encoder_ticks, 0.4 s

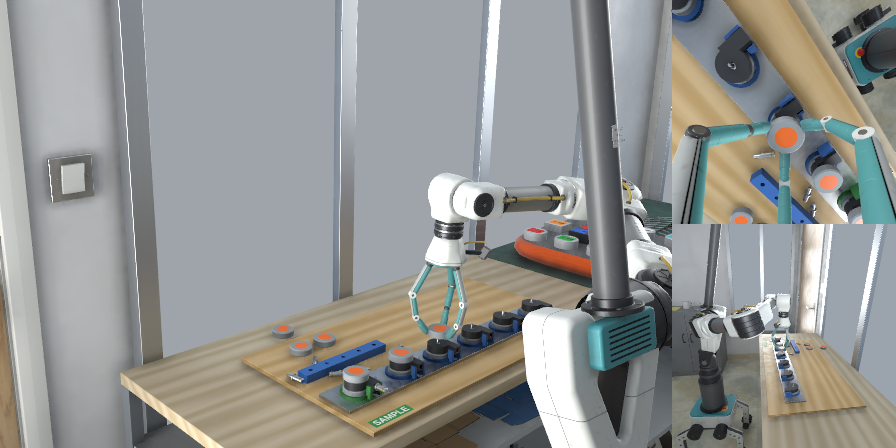R joints 119 46 -88 128 109 -91 -36, 506 -109 82, 0 6 -100, -46 88 5, 42, tips 0 -25 197, 25 15 199, -23 14 199. Torso joints 195. Base. Camera -555 967 742, 77 -58 -28, -60 -80 1
3405,2576,1049,3499,3285,1011,1643,42,0,-25,197,25,15,199,-23,14,199,195,0,0,2048

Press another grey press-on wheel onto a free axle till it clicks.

3381,2582,1044,3494,3277,1028,1631,51,0,17,180,-33,-19,165,36,-16,165,195,0,0,2048
